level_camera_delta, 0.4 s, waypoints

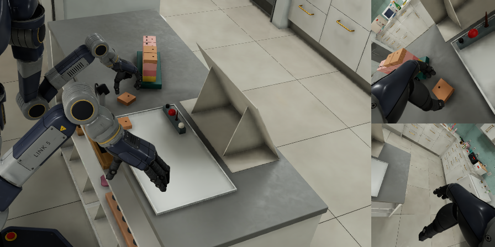R -35 790 779, 0 100 0, 100 0 0, 96, tips 15 -12 123, 21 106 124, 4 106 125, -13 107 122, -28 104 102. L -120 1093 1544, 0 100 0, -84 0 -55, 66, tips 15 -6 125, 24 -87 126, 6 -87 125, -10 -40 66, -22 -39 59. Base. Camera 1151, 6 63 78, 100 -9 0

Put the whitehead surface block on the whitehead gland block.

R500500500500500500500 L500499500500453501499t500500500m500500500r500500500l500500500 B500500500
